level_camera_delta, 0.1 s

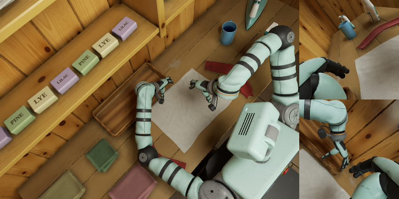R 109 927 417, 0 100 0, -71 0 71, 81, tips 13 -10 103, 18 89 104, 3 90 105. L -39 1096 525, 21 98 0, -50 11 -86, 81, tips 13 10 103, 18 -89 104, 3 -90 105. Base. Camera 2059, -11 91 39, 99 12 0

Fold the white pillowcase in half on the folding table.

R500500500500500500500 L526507524501514519500 B500500500
